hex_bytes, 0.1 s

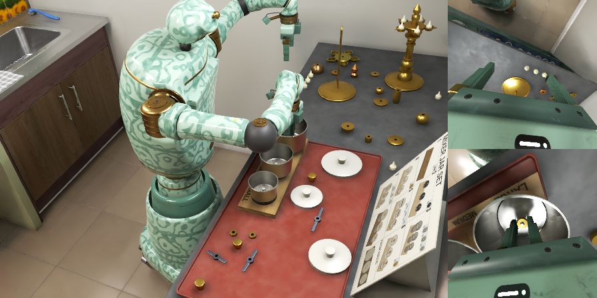R 136 991 1248, -1 100 -1, 58 1 82, 21. L 177 874 1642, 0 100 0, 25 0 97, 110. Base. Camera 1061, -6 63 77, 100 9 0

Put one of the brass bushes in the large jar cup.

7FF7FC804800800800FFF800800800800800800000800800800
